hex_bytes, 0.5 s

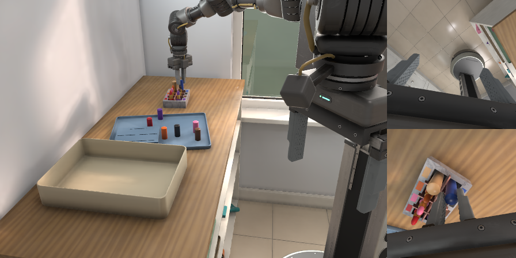R -76 576 1614, 0 100 0, 78 0 62, 21. L 161 259 371, 0 100 0, -43 0 90, 110. Base. Camera 1519, -1 46 89, 100 3 0

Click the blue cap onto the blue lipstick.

7E980A856800800800FFF800800800800800800000800800800
